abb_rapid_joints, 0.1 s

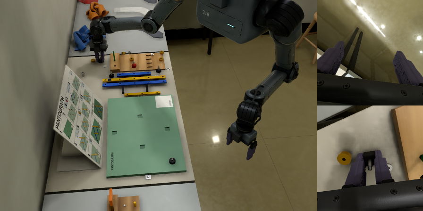R joints 6 29 63 50 -33 -76 -78, 243 -729 25, 0 0 -100, -70 71 0, 21. L joints -31 -3 9 130 14 -99 -23, 242 308 128, 0 0 -100, 0 100 0, 94. Torso joints 536. Base. Camera 1096 804 1220, -48 -56 -67, -76 65 0
T_ROB_R: MoveAbsJ [5.5,28.7,62.7,50.4,-33.1,-76.4,-78.0], vmax, fine, tool0;
T_ROB_R: g_MoveTo 20.8;
T_ROB_L: MoveAbsJ [-31.4,-3.1,9.0,130.0,13.6,-98.8,-22.7], vmax, fine, tool0;
T_ROB_L: g_MoveTo 94.0;
Set_torso [536.0];
Set_base [0.0,0.0,0.0];

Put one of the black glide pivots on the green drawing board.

T_ROB_R: MoveAbsJ [6.0,24.2,65.7,60.3,-37.0,-83.5,-75.4], vmax, fine, tool0;
T_ROB_R: g_MoveTo 0.0;
T_ROB_L: MoveAbsJ [-31.3,-3.1,9.1,130.0,13.6,-98.9,-22.8], vmax, fine, tool0;
